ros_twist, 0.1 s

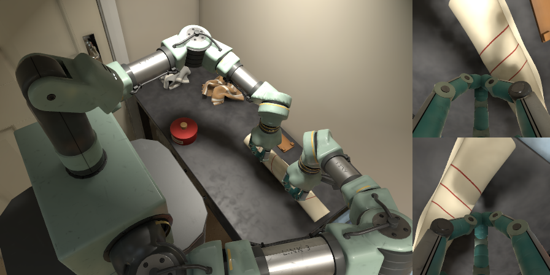R 506 -141 901, 0 0 -100, -100 -2 0, 0, tips 0 -6 146, 5 3 147, -6 3 146. L 505 19 901, 1 0 -100, 100 1 1, 0, tips 0 5 146, 5 -4 147, -6 -3 146. Base. Camera 36 -342 1732, 34 50 -80, 84 -55 2

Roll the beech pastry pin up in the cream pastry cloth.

right_twist: {linear: {x: 0.017, y: 0.001, z: -0.034}, angular: {x: 0.00, y: 0.00, z: 0.00}}
right_gripper: {position: 0.026}
right_thumb: {thumb_x: 0.000, thumb_y: 0.000, thumb_z: 0.000}
right_index: {index_x: 0.000, index_y: 0.000, index_z: 0.000}
right_middle: {middle_x: 0.000, middle_y: 0.000, middle_z: 0.000}
left_twist: {linear: {x: 0.021, y: 0.001, z: -0.043}, angular: {x: 0.00, y: 0.00, z: 0.00}}
left_gripper: {position: 0.026}
left_thumb: {thumb_x: 0.000, thumb_y: 0.000, thumb_z: 0.000}
left_index: {index_x: 0.000, index_y: 0.000, index_z: 0.000}
left_middle: {middle_x: 0.000, middle_y: 0.000, middle_z: 0.000}
cmd_vel: {linear: {x: 0.000, y: 0.000}, angular: {z: 0.00}}
